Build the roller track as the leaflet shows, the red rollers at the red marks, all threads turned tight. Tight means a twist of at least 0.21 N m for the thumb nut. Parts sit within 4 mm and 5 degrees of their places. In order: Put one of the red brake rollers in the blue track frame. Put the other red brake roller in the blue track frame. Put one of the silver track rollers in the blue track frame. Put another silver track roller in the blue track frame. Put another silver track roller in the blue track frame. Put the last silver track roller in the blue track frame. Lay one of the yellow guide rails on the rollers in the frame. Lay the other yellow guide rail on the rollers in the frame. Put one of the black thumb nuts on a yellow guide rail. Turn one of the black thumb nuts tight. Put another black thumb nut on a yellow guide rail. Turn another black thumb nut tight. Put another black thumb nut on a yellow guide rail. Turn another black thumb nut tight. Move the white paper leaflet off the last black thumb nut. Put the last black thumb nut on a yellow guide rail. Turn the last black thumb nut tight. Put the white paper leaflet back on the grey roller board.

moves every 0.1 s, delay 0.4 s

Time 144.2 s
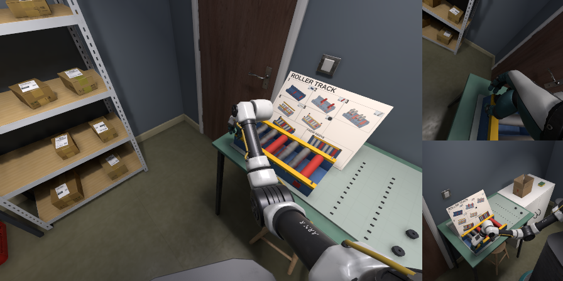C545 R532639400501600500456500590032t516524624i524571625m507571625r490541566l478539559e542611303

R488497513m500499500
R471497503
R465498491
R467498481
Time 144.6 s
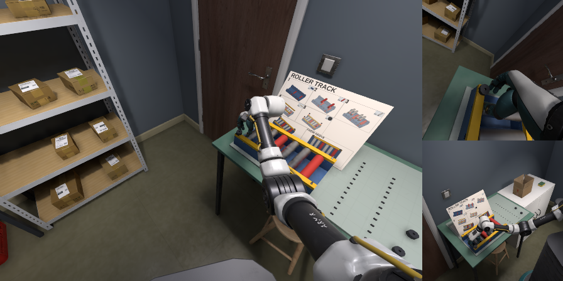C545 R543639407500600500456500590033t515523624i524571625m506571625r490541566l478539559e549606307

R473498479t507505500
Rt507507499
Rt502502500
R501499500
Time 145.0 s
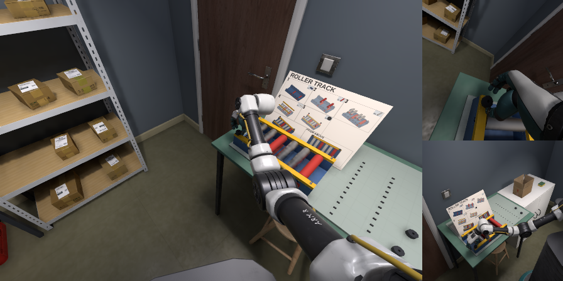C545 R534639408501600500456501590037t509518624i524571625m506570625r490541566l478539559e542604309

Rt499499500
R500498497
R503497490t499500500
R508498485
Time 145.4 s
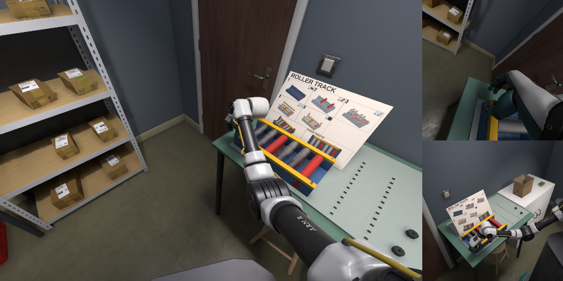C545 R528639404501600500456500590032t516523624i524571625m506570625r490541566l478539559e539608306

R519498489
R529498500
R533499512
R532500520
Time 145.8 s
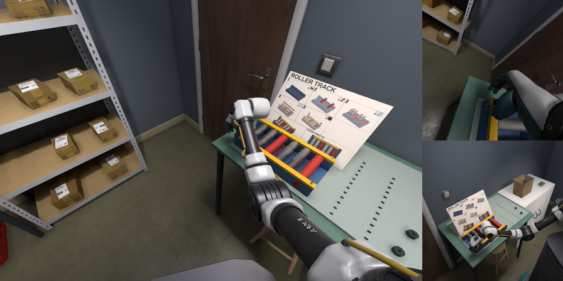C545 R529639402501600500456500590033t515523624i524571625m506570625r490541566l478539559e540609305

R518500521m499492498
R499499518i499494499m500498500
R478497508i500499500m499500500
R467496497m500501500
